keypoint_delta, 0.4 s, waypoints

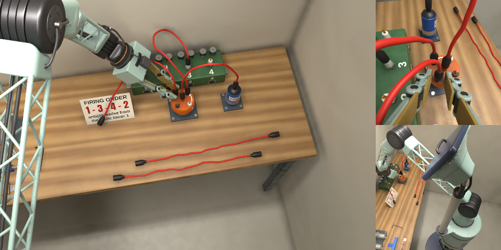R -69 1315 671, 63 77 -12, -20 1 -98, 30. Base. Camera 1438, 0 93 37, 100 0 0

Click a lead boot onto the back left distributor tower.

R493493501499500496500500504 B500500500
